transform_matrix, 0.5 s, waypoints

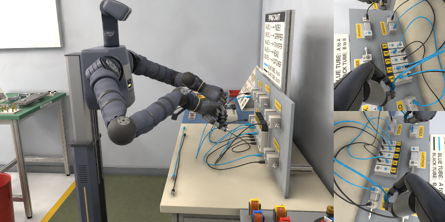R 548 -216 196, 66 -39 -64, 52 85 2, 0, tips 12 36 124, 16 58 126, 7 45 63, -10 43 56, -22 42 51. L 563 107 205, 66 40 -64, -54 84 -2, 0, tips 13 -36 125, 16 -57 126, 7 -45 63, -10 -43 56, -22 -42 51. Base. Camera 473 -1475 604, -12 96 -26, 99 11 -3
right matrix: -0.540 0.520 0.662 0.548 0.346 0.854 -0.388 -0.216 -0.767 0.020 -0.641 0.196; gripper: 0.000; thumb: 0.012 0.036 0.124; index: 0.016 0.058 0.126; middle: 0.007 0.045 0.063; ring: -0.010 0.043 0.056; little: -0.022 0.042 0.051
left matrix: -0.531 -0.537 0.656 0.563 -0.353 0.843 0.405 0.107 -0.770 -0.017 -0.637 0.205; gripper: 0.000; thumb: 0.013 -0.036 0.125; index: 0.016 -0.057 0.126; middle: 0.007 -0.045 0.063; ring: -0.010 -0.043 0.056; little: -0.022 -0.042 0.051
base: 0.000 0.000 0.000

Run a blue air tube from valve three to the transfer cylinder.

right matrix: -0.635 0.203 0.745 0.614 0.136 0.979 -0.151 -0.189 -0.760 0.005 -0.650 0.234; thumb: 0.015 0.051 0.120; index: 0.018 0.042 0.121; little: -0.021 0.042 0.052
left matrix: -0.632 -0.197 0.750 0.624 -0.131 0.980 0.147 0.033 -0.764 -0.005 -0.645 0.160; thumb: 0.015 -0.052 0.119; index: 0.018 -0.042 0.121; ring: -0.010 -0.043 0.057
